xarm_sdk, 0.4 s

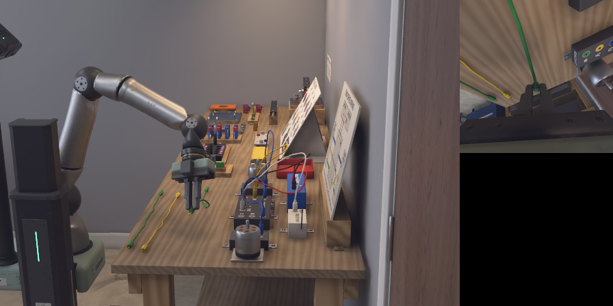R -197 -449 92, -56 -3 -83, -27 -94 22, 11. Base. Camera -1801 -705 670, 96 9 -26, 9 -100 -2
arm.set_servo_cartesian([-197.2, -448.5, 91.5, 165.3, 30.8, -23.9])
arm.set_gripper_position(87)
base.move(0.0, 0.0, 0.0)

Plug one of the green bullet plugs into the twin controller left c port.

arm.set_servo_cartesian([-123.6, -473.6, 109.7, 158.9, 10.9, -42.3])
arm.set_gripper_position(2)
base.move(-0.2, 0.1, 0.0)
